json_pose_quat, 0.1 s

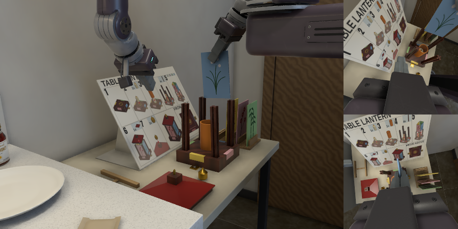R 392 -2 318, 55 15 -82, 26 -96 0, 6. L 424 223 258, 34 -63 -70, -88 -47 1, 0. Base. Camera -243 681 387, 75 -60 -26, -63 -78 -3
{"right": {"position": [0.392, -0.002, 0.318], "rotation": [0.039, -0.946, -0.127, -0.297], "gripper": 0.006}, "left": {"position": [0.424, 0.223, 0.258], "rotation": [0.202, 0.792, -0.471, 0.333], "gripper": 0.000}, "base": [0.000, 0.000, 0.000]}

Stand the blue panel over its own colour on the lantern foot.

{"right": {"position": [0.394, -0.001, 0.315], "rotation": [0.039, -0.946, -0.127, -0.296], "gripper": 0.000}}
